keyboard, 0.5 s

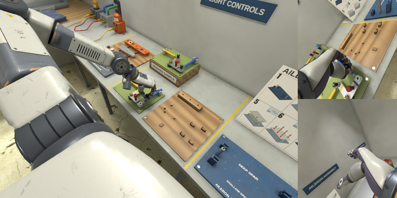R 603 75 -119, 58 26 77, 80 -35 -48, 96, tips 15 -12 123, 21 106 124, 4 106 125, -13 107 122, -28 104 102. L -9 517 453, 0 100 0, -98 0 -19, 4, tips 15 -37 124, 24 -55 125, 5 -57 125, -10 -43 56, -22 -42 51. Base. Head 49 50. Camera 604, 0 77 64, 100 0 0

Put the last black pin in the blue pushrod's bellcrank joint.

L> a27 f13 s2 x4
